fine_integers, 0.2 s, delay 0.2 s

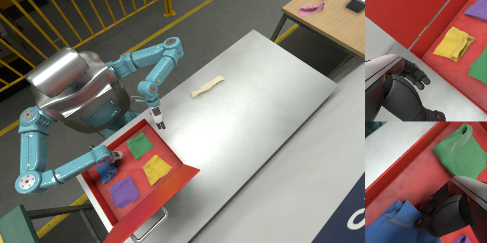R 419 -121 41, 2 -59 -81, -3 81 -59, 0, tips 16 37 125, 22 50 125, 6 49 125. L 432 221 178, -17 -1 -99, -97 20 16, 55, tips 15 -12 125, 21 -82 125, 4 -82 125. Base. Camera 824 124 1039, -32 21 -92, 63 77 -4
41890,-12143,4065,-485,29784,-9723,0,1579,3665,12453,2190,4963,12544,557,4929,12452,43229,22076,17797,19060,-23213,-1547,5542,1510,-1175,12457,2095,-8207,12525,401,-8226,12542,0,0,0

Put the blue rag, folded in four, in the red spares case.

41904,-10570,2756,-461,29631,-10104,0,1888,6695,11066,1846,2959,11543,532,4111,11960,43232,22083,17799,19056,-23212,-1537,5590,1523,-1089,12454,2089,-8260,12522,408,-8270,12537,2,-1,0
